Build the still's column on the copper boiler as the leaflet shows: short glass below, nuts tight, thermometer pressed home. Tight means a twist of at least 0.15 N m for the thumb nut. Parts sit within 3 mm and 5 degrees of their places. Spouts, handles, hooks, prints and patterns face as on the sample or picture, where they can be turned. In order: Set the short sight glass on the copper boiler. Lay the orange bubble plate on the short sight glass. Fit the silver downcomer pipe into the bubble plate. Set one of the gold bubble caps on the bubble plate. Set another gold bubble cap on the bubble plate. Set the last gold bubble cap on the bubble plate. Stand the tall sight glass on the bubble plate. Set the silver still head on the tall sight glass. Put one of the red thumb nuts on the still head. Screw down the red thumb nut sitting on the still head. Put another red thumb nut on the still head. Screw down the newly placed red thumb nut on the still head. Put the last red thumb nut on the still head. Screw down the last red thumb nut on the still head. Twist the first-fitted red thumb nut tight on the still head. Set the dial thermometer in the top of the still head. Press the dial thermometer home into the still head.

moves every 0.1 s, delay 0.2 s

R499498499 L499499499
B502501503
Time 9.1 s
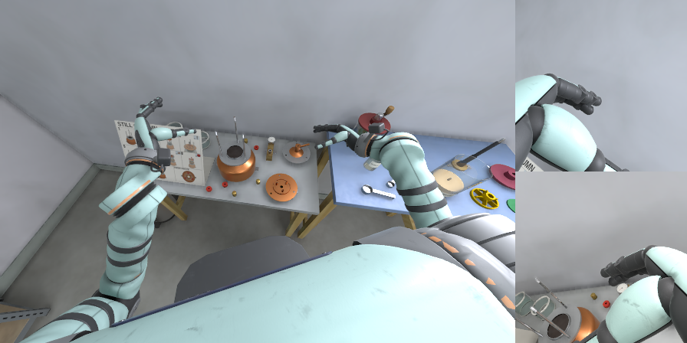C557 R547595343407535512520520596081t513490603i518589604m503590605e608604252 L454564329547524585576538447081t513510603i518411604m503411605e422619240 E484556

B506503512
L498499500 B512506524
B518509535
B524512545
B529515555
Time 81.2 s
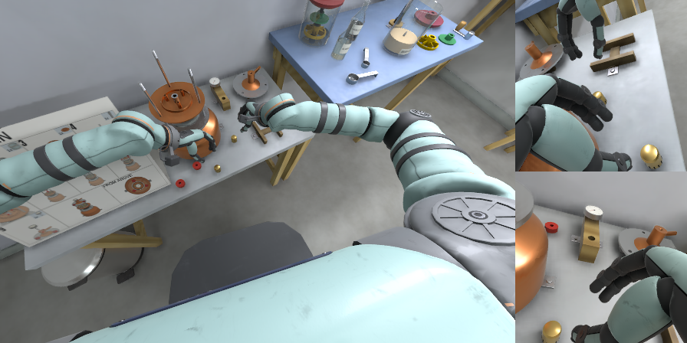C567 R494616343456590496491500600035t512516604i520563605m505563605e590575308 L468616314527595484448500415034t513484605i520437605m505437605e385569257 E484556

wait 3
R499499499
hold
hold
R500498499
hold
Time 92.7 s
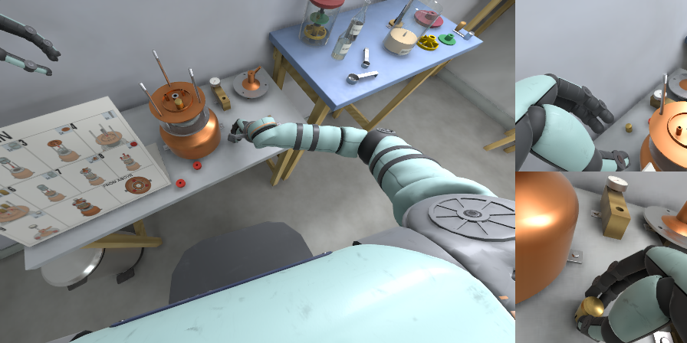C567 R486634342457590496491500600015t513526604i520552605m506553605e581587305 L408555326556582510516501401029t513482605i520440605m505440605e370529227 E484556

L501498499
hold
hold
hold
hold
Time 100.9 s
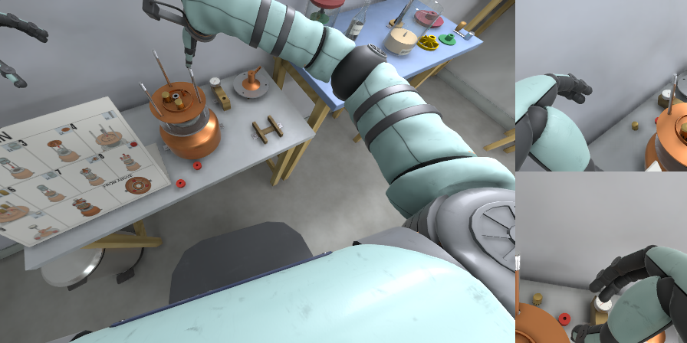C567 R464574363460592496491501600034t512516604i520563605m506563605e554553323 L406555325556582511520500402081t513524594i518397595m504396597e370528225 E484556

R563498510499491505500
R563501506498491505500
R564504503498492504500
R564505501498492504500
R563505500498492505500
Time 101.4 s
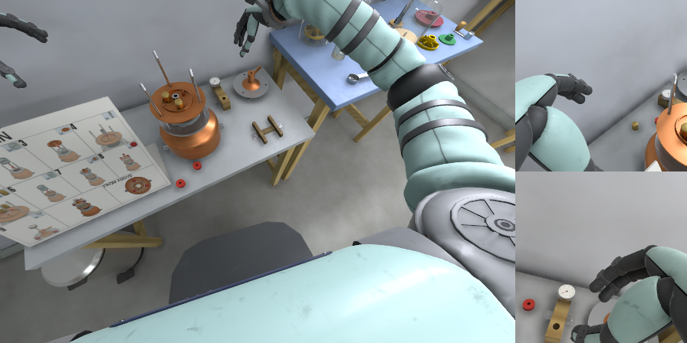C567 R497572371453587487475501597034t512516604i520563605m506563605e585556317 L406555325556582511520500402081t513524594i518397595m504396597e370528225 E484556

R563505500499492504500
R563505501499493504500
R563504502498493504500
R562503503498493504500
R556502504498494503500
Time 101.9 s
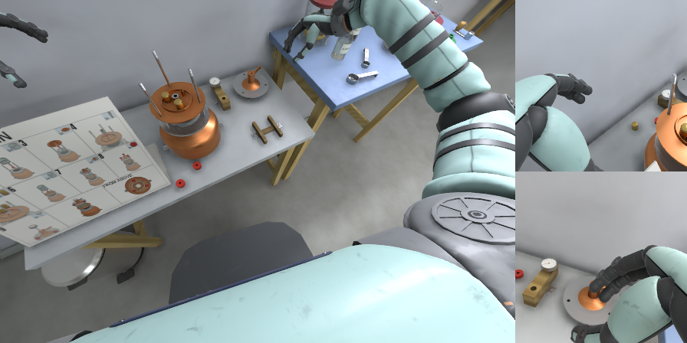C567 R532574371448583478461500592035t512516604i520563605m506563605e607558303 L406555326556582511520500402081t513524594i518397595m504396597e370528225 E484556

R548502503499495502500
R535502502499496501500
R522501500499497501500
R510500499
hold
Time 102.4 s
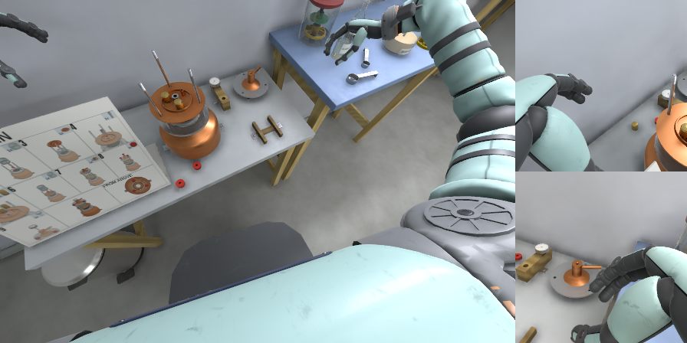C567 R560576373446579471452499588035t512516604i520563605m506563605e613558297 L406555326556582511520500402081t513524594i518397595m504396597e369528225 E484556

hold
hold
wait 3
R499498498
hold
hold
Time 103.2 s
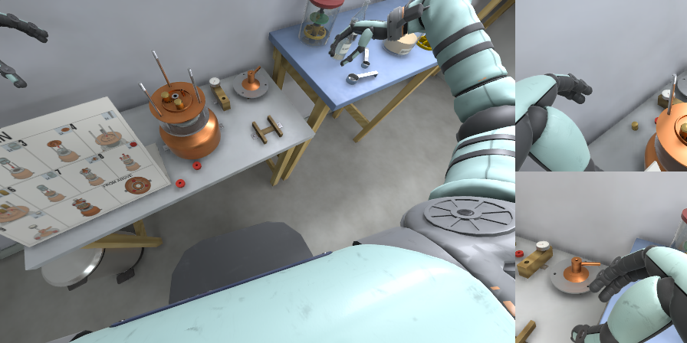C567 R562576373446579470451500587035t512516604i520563605m506563605e613558297 L406555326556582511520500402081t513524594i518397595m504396597e370528225 E484556

R500499499
B500503501
B502511502
B504523504
B505535506
B506545508
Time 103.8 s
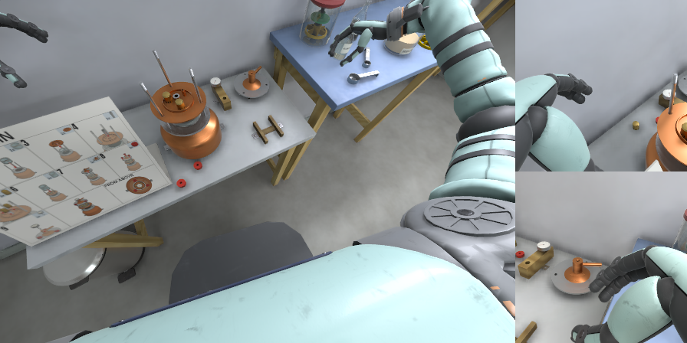C567 R562577373446579470451499587035t512516604i520563605m506563605e611558297 L406554326555582511520500402081t513524594i518397595m504396597e368528225 E484556

L495500497 B507553510
B508558511
B509561512
B509562512
B509561511
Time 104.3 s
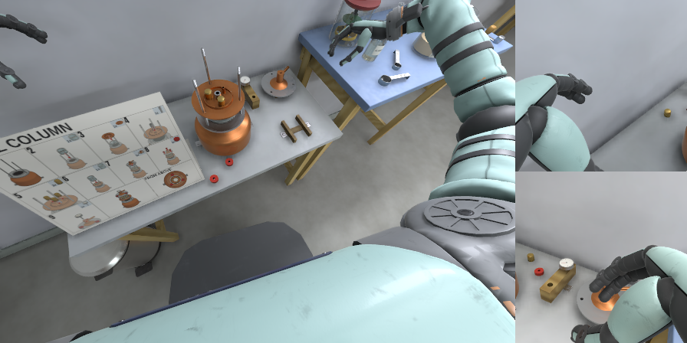C567 R562576373446579470451500587035t512516604i520563605m506563605e613558297 L405555325556582511520500402081t513524594i518397595m504396597e369528225 E484556

B508556510
B507549509
B506541508
B504530506
B502518504
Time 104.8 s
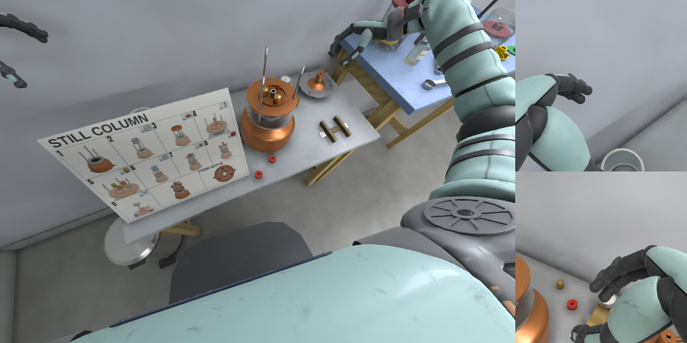C567 R563576373447579470451500587035t512516604i520563605m506563605e614558297 L406555325556582511520500402081t513524594i518397595m504396597e371528225 E484556

hold
hold
hold
hold
hold
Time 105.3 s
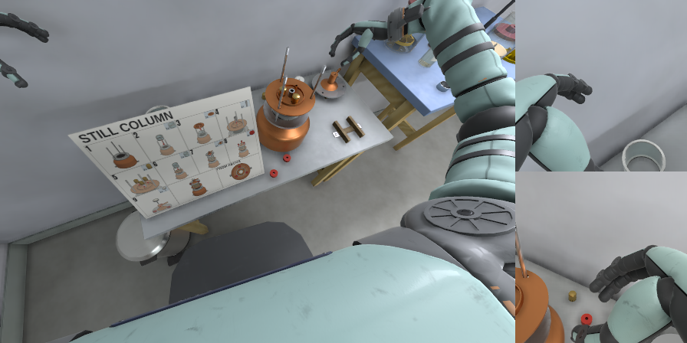C567 R563576373446579470451500587035t512516604i520563605m506563605e614558297 L406555326556582511520500402081t513524594i518397595m504396597e370528226 E484556

hold
hold
hold
hold
R500498499
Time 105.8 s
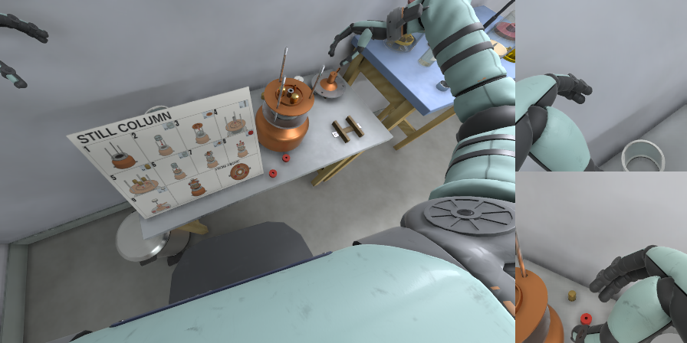C567 R562576373446579470451500587035t512516604i520563605m506563605e613558297 L406555326556582511520500402081t513524594i518397595m504396597e370528225 E484556

R500497499e499502503 L500497499e500504503
R500497498e501504503 Le500507503
Re501507503 Le499510503
R500496499e502508504 L500497498e499512503
Re502509505 L500497498e499514504
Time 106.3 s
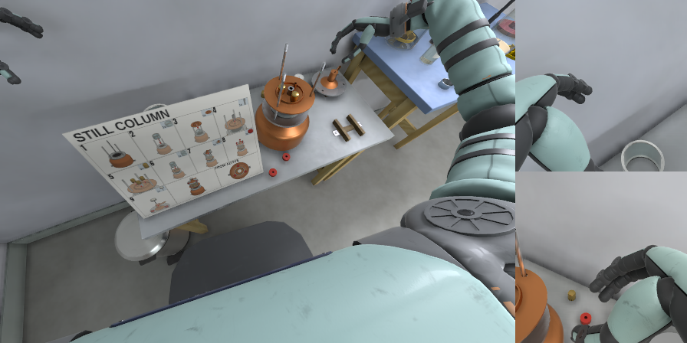C567 R563574372446579470451500587035t512516604i520563605m506563605e614556296 L406552325556582511520500402081t513524594i518397595m504396597e370527225 E484556

Re502510505 Le499516506
Re502509505 Le499516506
Re502511506 Le499519507
R500497498e501511506 Le499519508
Re500511506 Le499519508
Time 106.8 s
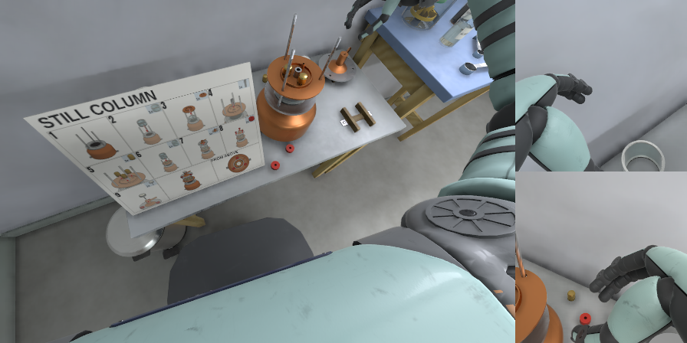C570 R565561366446579470452500587035t512516604i520563605m506563605e618549290 L408540318556582511520500402081t513524594i518397595m504396597e371522220 E484556

R500498498e500510505 L500498498e499517508
R500499498e499509505 Le499515508
Re498507505 L501499499e499512508
R500499499 Le499509507
hold
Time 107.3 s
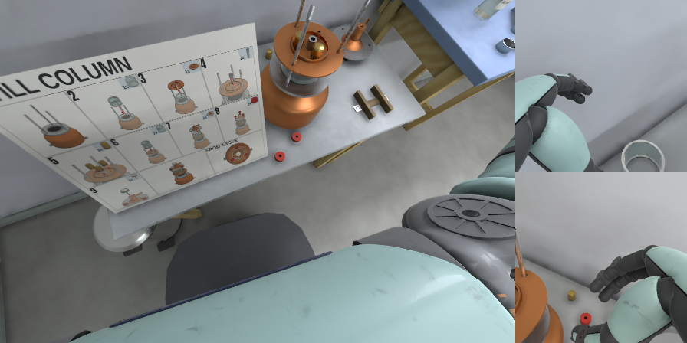C574 R567547357446579471452500588035t512516604i520563605m506563605e621539284 L411526311556582511519500402081t513524594i518397595m504396597e372517216 E484556

hold
hold
hold
R500500498
hold
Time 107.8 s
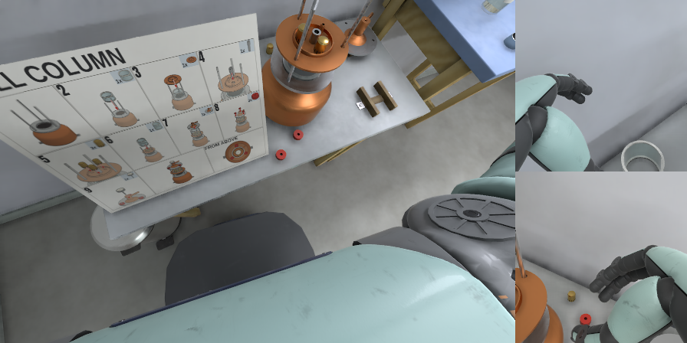C574 R568545356446579471452500588035t512516604i520563605m506563605e621538283 L411524310556582511519500402081t513524594i518397595m504396597e372517216 E484556

E501488
E504464
E506440
E508429
E506442
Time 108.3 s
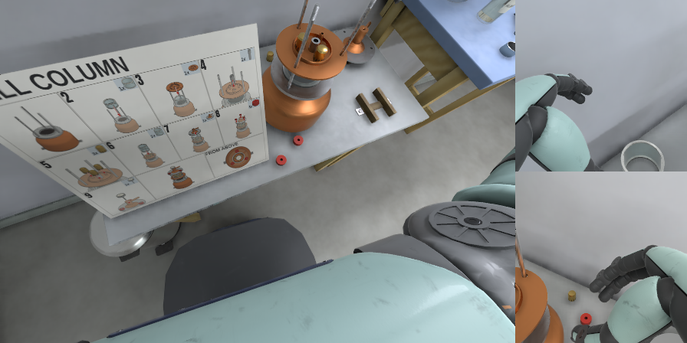C571 R568546355446579471452500588035t512516604i520563605m506563605e622539282 L412524310556582511519500402081t513524594i518397595m504396597e372518216 E484553

hold
hold
hold
hold
hold
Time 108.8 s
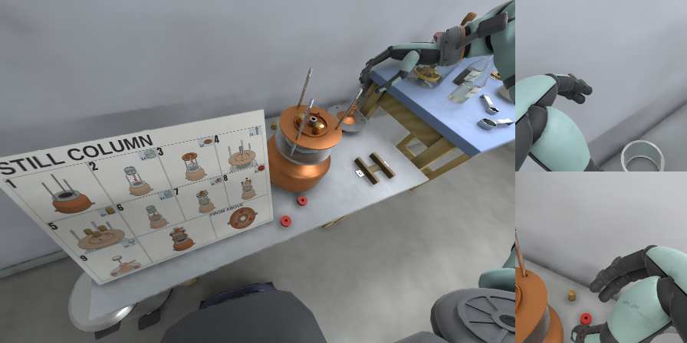C557 R572550348445579472455500589035t512516604i520563605m506563605e623543273 L414529307556582509516500401081t513524594i518397595m504396597e372522214 E486537

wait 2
R496504503
R491509509
R484516516
R478524521
R473530525
